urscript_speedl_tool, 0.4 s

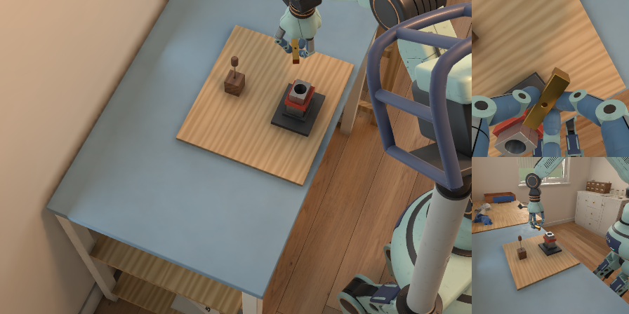R 125 1469 1056, 0 100 0, 100 0 2, 15, tips 0 -20 147, 10 8 145, -10 8 145. Base. Camera 2392, -2 89 46, 100 2 0

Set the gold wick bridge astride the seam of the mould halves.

speedl(in_tool([-0.162, 0.011, -0.040, -0.02, -0.02, 0.69]), a=5)
rq_move(254)
set_thumb([0.000, 0.000, 0.000])
set_index([-0.003, 0.002, 0.000])
set_middle([0.000, 0.000, 0.000])
set_base([0.000, 0.000, 0.000])
